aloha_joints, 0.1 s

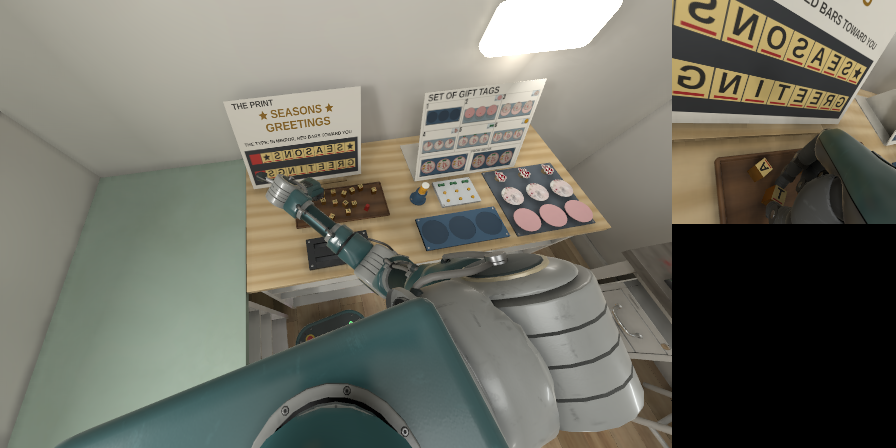R joints 20 1 -31 80 -25 -91 80, 550 -79 830, 0 0 -100, 61 -79 0, 6, tips 15 30 124, 16 59 126, 7 43 74, -10 40 66, -21 39 59. Torso joints 821. Base. Head -20 64. Camera 111 -23 1521, 41 -15 -90, -34 -94 0
[0.354, 0.024, -0.540, 1.393, -0.438, -1.585, 1.402, 0.06, 0.015, 0.030, 0.124, 0.016, 0.059, 0.126, 0.007, 0.043, 0.074, -0.010, 0.040, 0.066, -0.021, 0.039, 0.059, 0.821, 0.000, 0.000, 0.000, -0.350, 1.118]

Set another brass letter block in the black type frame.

[0.355, 0.030, -0.541, 1.401, -0.430, -1.581, 1.388, 0.00, 0.015, 0.035, 0.123, 0.016, 0.054, 0.124, 0.007, 0.043, 0.073, -0.010, 0.040, 0.065, -0.021, 0.039, 0.059, 0.821, 0.000, 0.000, 0.000, -0.350, 1.117]
